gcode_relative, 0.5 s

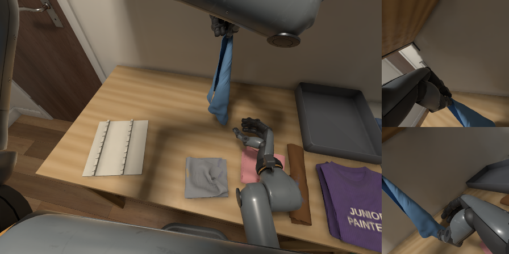R 457 -105 126, 63 72 -27, 75 -66 1, 26, tips 17 26 123, 25 68 124, 6 68 125, -14 68 121. L 584 -18 362, 27 15 -95, -73 -61 -30, 0, tips 17 -37 124, 24 -50 125, 6 -48 125, -13 -48 121. Base. Head 8 55. Camera 122 10 580, 57 8 -82, 14 -99 0

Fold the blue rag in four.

T1 G91 G1 X0.0 Y0.0 Z0.0 A0.0 B0.0 C0.0 S26.1
T2 G91 G1 X6.1 Y-10.7 Z22.0 A5.3 B-3.4 C-5.4 S0.0
